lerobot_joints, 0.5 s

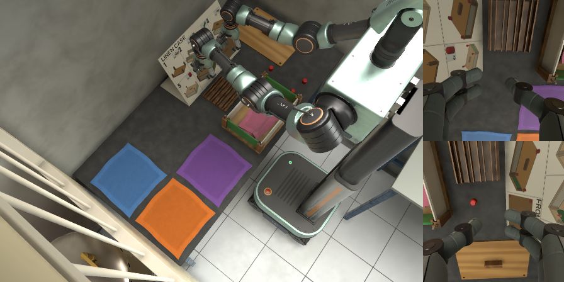R joints 45 -15 47 -11 -93 10, 628 -92 1040, 1 0 -100, 100 0 1, 28, tips 0 -23 145, 12 22 146, -12 22 147. L joints 45 -16 48 -11 -92 10, 628 88 1039, 2 0 -100, -100 0 -2, 28, tips 0 23 145, 12 -22 146, -12 -22 146. Torso joints 933. Base. Camera 39 710 2368, 25 -28 -93, -78 -63 -2
{"right_j1.pos": 45.2, "right_j2.pos": -15.3, "right_j3.pos": 47.5, "right_j4.pos": -11.0, "right_j5.pos": -92.7, "right_j6.pos": 10.5, "right_grip.pos": 22, "right_thumb_x.pos": 0.0, "right_thumb_y.pos": -23.0, "right_thumb_z.pos": 145.4, "right_index_x.pos": 11.5, "right_index_y.pos": 22.1, "right_index_z.pos": 146.4, "right_middle_x.pos": -11.5, "right_middle_y.pos": 22.2, "right_middle_z.pos": 146.5, "left_j1.pos": 45.0, "left_j2.pos": -15.6, "left_j3.pos": 47.6, "left_j4.pos": -11.1, "left_j5.pos": -92.3, "left_j6.pos": 10.4, "left_grip.pos": 23, "left_thumb_x.pos": 0.0, "left_thumb_y.pos": 23.3, "left_thumb_z.pos": 145.5, "left_index_x.pos": 11.5, "left_index_y.pos": -22.3, "left_index_z.pos": 146.5, "left_middle_x.pos": -11.5, "left_middle_y.pos": -22.2, "left_middle_z.pos": 146.5, "t1.pos": 933.0, "forward.pos": 0.0, "left.pos": 0.0, "turn_left.pos": 0.0}

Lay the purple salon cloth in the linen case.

{"right_j1.pos": 45.4, "right_j2.pos": -15.9, "right_j3.pos": 47.0, "right_j4.pos": -11.7, "right_j5.pos": -92.6, "right_j6.pos": 11.0, "right_grip.pos": 22, "right_thumb_x.pos": 0.0, "right_thumb_y.pos": -23.0, "right_thumb_z.pos": 145.5, "right_index_x.pos": 11.5, "right_index_y.pos": 22.9, "right_index_z.pos": 146.8, "right_middle_x.pos": -11.5, "right_middle_y.pos": 21.8, "right_middle_z.pos": 146.4, "left_j1.pos": 44.4, "left_j2.pos": -15.0, "left_j3.pos": 48.9, "left_j4.pos": -10.5, "left_j5.pos": -92.8, "left_j6.pos": 9.8, "left_grip.pos": 23, "left_thumb_x.pos": 0.0, "left_thumb_y.pos": 23.5, "left_thumb_z.pos": 145.2, "left_index_x.pos": 11.5, "left_index_y.pos": -22.9, "left_index_z.pos": 146.6, "left_middle_x.pos": -11.5, "left_middle_y.pos": -21.8, "left_middle_z.pos": 146.4, "t1.pos": 933.0, "forward.pos": -0.9, "left.pos": 36.1, "turn_left.pos": 0.0}
